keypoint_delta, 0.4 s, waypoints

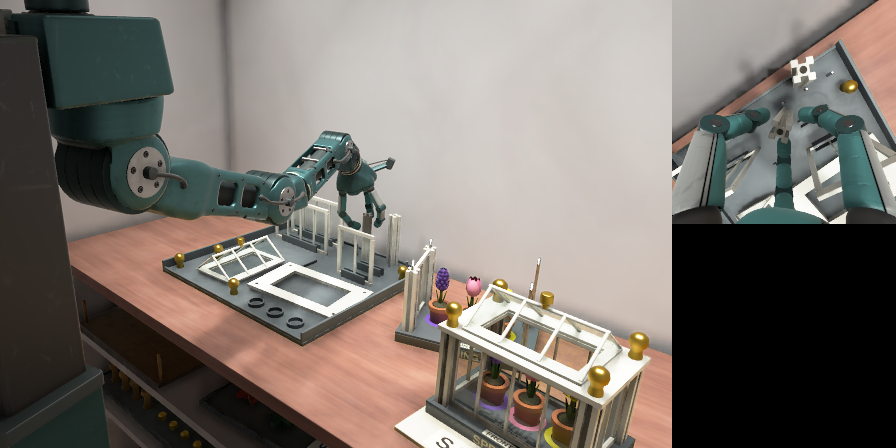R 89 449 1283, 30 94 17, -23 24 -94, 40, tips 0 -28 152, 25 14 153, -25 14 152. Base. Camera 573, 1 34 94, 100 -2 0

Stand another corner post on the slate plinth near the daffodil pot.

R501502501496503493499500504t500504500i495497500m504498500
